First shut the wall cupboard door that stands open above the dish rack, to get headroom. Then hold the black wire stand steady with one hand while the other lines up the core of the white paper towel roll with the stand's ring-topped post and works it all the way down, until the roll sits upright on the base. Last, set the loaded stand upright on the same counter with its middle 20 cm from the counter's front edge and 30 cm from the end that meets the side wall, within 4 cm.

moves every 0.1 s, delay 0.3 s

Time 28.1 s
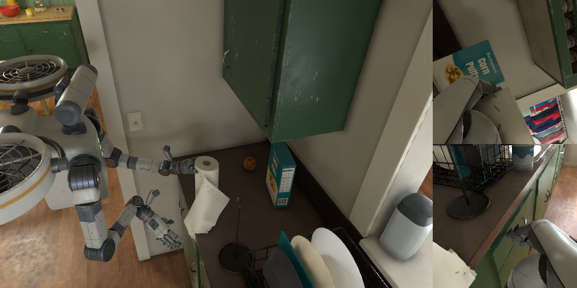C537 R458782466557577529544500410096t515488623i521606624m504606625r487607622l472604602e400735413 L491728511560468426421496438090t514507623i521401626m503404627r487403623l471395601e378735538

R511501529500503500500e508504533
R513504519
R514506511
R515507506
R515508505
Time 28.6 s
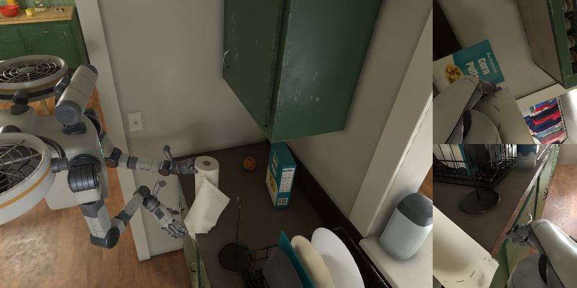C537 R463783479559577525540500408096t515488623i521606624m504606625r487607622l472604602e401738429 L491728511560468426421496438090t514507623i521401626m503404627r487403623l471395601e378735538

R516508505
R515508504
R514508503
R510506503
R505502501
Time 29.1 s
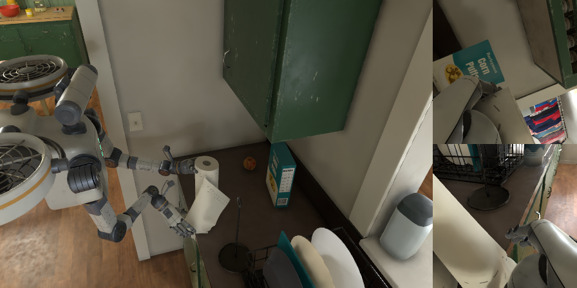C537 R472787482559577526540500408096t515488623i521606624m504606625r487607622l472604602e406737435 L491728511560468426422496438090t514507623i521401626m503404627r487403623l471395601e378735538

Lt502479502i499508502m501515499r500503501
hold
hold
Li499509502r500501500
hold
